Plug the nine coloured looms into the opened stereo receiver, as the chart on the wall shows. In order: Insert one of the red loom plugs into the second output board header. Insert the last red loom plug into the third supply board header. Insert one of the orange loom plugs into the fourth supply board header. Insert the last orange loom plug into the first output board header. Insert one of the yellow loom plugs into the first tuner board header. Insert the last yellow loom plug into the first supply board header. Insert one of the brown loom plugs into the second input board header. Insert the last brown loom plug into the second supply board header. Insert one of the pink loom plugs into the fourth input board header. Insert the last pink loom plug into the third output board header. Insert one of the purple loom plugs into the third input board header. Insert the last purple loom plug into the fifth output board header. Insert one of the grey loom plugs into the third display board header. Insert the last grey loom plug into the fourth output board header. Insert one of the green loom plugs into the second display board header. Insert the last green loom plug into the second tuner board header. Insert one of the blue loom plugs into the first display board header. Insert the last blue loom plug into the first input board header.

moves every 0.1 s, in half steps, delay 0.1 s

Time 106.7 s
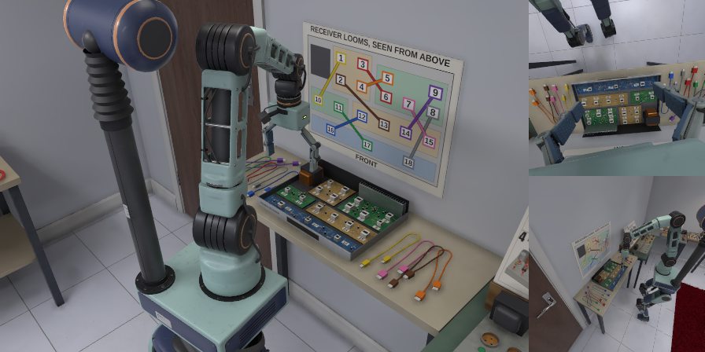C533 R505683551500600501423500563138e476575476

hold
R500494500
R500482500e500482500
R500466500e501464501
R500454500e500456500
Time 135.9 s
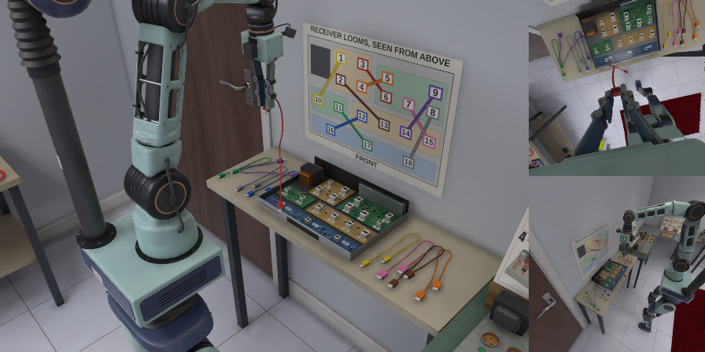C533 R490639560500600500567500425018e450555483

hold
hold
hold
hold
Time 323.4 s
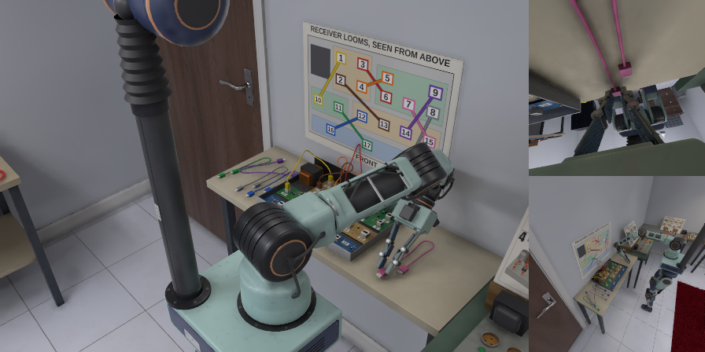C533 R565736502447571453566500425018e567642468

R503418500504500495500
R506408499509500491500
R506402499512500487500
R507400497515500483500
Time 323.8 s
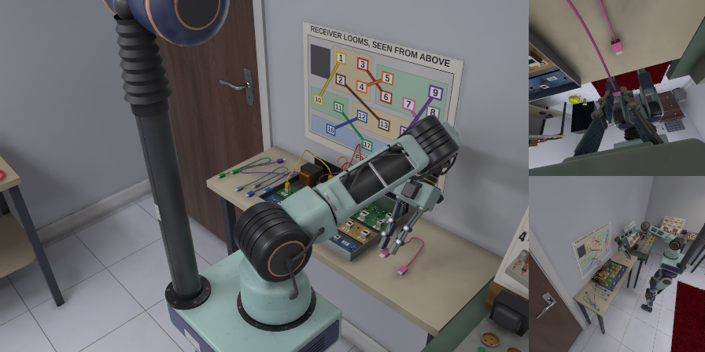C533 R566718502452576457566500425018e569624462

R507398497515500483500e486396445
R508398499515500483500
R508398499515500483500
R508398499515500483500
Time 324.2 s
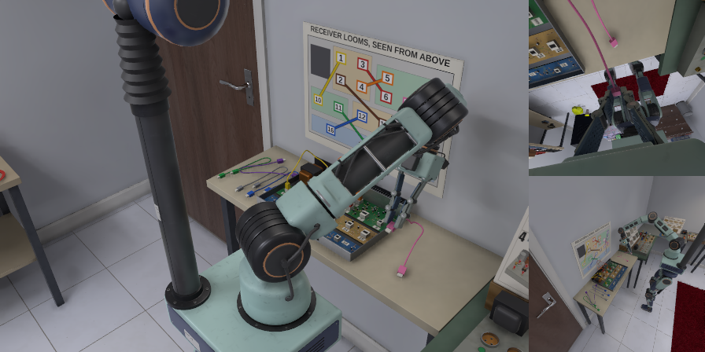C533 R567695501463587467567500425018e565600451

R508396499516500482500
R507398497515500483500
R508398499516500485500
R508400499515500483500
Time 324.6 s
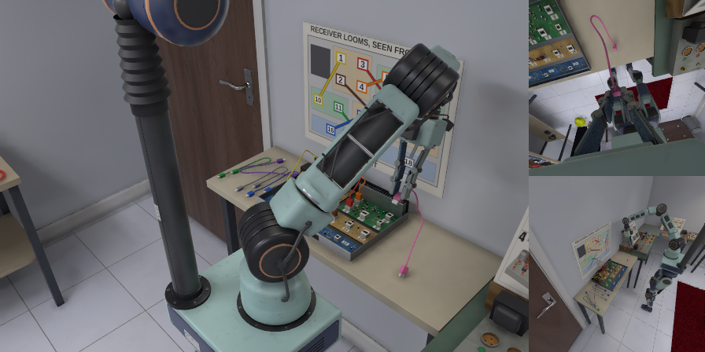C533 R569675501474594477567500425018e555581440

R508396499516500482500
R507398497516500482500
R508400499515500483500
R508404499515500483500
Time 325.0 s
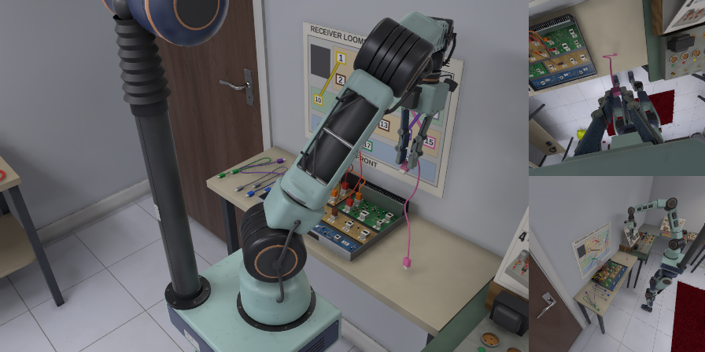C533 R571650500489599490567500425018e541567431

R506414499512500487500
R506434499510500490500
R506454499506500492500
R503478500
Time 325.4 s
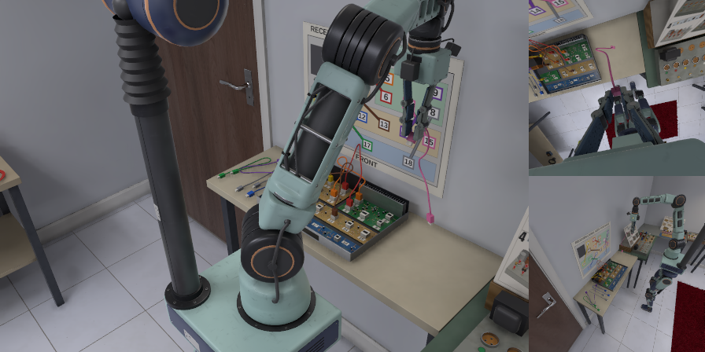C533 R572633500499600499567500425018e529559425

hold
hold
hold
hold
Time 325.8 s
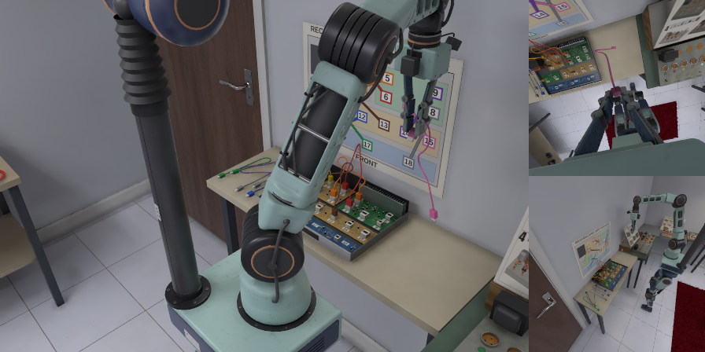C533 R572632500500600499567500425018e527559425

hold
hold
hold
R494502508501498498500
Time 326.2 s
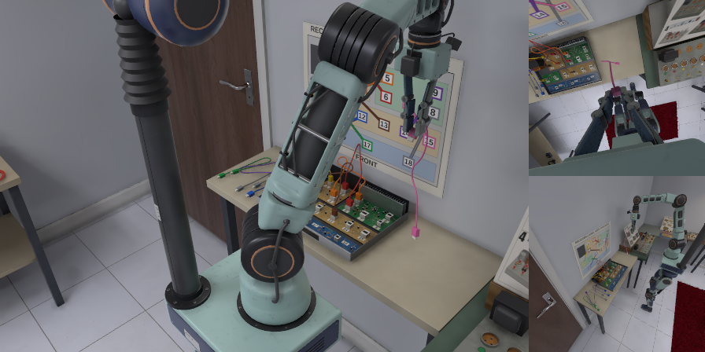C533 R572632500500600499567500425018e527559425

R476504527e509504504
R448506551500496500500e521510512
R424508574500496500500e528516526
R400508590500496500500e536524539
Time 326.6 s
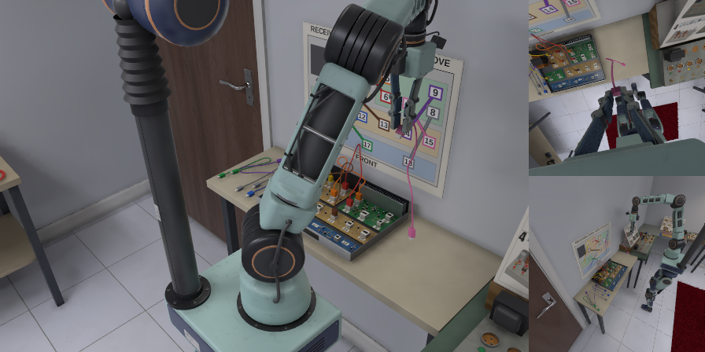C533 R567633506500600500568500427018e529560426

R379504595502496501500e544532552
R371502589e544538562
R370498581e539542573
R378496570502502501500e528542577
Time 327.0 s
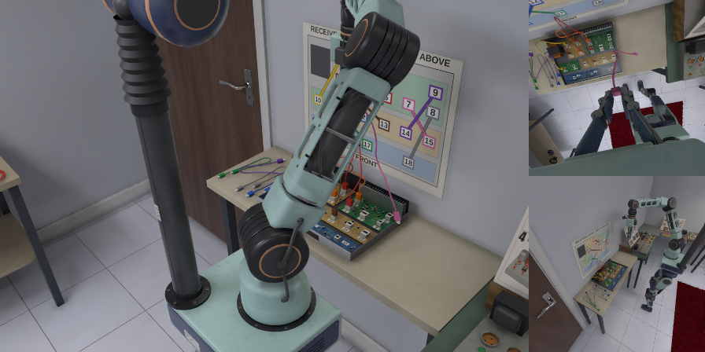C533 R538634528500600500570500428018e538566437

R388494555e516542576
R402494543502504501500e507538569
R418494532e499532559
R439496523502504501500e497524545
